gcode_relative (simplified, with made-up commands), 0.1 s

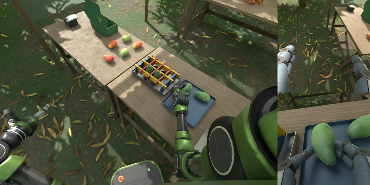R 547 -494 37, 36 -73 -58, -90 -44 0, 39, tips 0 -28 144, 12 29 147, -12 27 146. L 471 385 298, 77 28 -57, 34 -94 0, 126, tips 0 75 145, 12 -74 147, -12 -74 147. Base. Head -16 57. Camera 100 -19 862, 53 -15 -84, -27 -96 0

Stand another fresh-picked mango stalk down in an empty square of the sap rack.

T1 G91 G1 X4.7 Y-1.9 Z17.8 A-1.2 B-0.7 C0.3 S24.2
